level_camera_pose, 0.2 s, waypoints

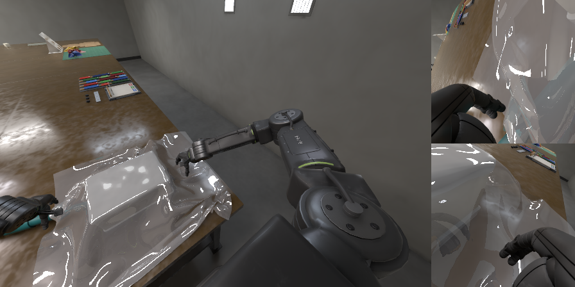R -155 549 414, -22 96 -16, -60 0 80, 72, tips 13 -3 104, 20 81 105, 5 81 105, -9 34 56, -18 33 50. L -592 535 203, -31 94 -15, 45 0 -90, 81, tips 13 8 104, 20 -86 105, 5 -87 105, -9 -34 56, -18 -33 50. Base. Head -36 43. Camera 570, 0 68 73, 100 0 0
R461637354478596484440500580072t500500500i500500500m500500500r500500500l500500500 L352634301469594485545500410081t500500500i500500500m500500500r500500500l500500500 B500500500 E500500

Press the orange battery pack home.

Rr500500499l500500499 L349623298470594486546501411081i500499500
